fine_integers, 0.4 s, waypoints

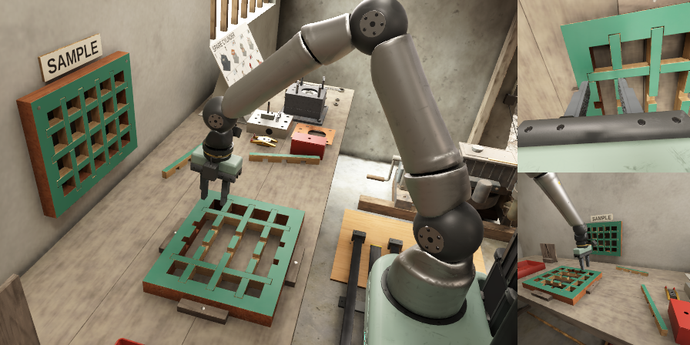R 529 -135 78, 5 -1 -100, -100 8 -5, 40. Camera 253 676 690, 17 -83 -53, -97 -25 7
52937,-13456,7762,-21054,22896,-716,4010

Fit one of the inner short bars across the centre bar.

62469,-24404,7746,-19926,23524,-1166,4010
